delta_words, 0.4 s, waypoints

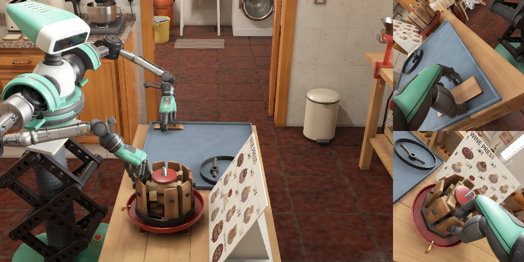R -196 869 1337, 4 100 -2, 100 -4 -3, 7, tips 15 33 124, 24 55 125, 7 55 125, -10 43 56, -22 42 51. L -152 1008 1997, 0 100 -1, 3 1 100, 50, tips 14 -14 124, 24 -79 125, 7 -79 125, -10 -40 66, -21 -40 59. Base. Camera 1030, 0 46 89, 100 0 0

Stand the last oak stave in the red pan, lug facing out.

R left 2 tipaway 0 open 1t500499500i500501500m500501500r500499501l500500500 L down 1 tipaway 0 close 21t501495500i500506500m500506500r500500500l500500500 B500500501
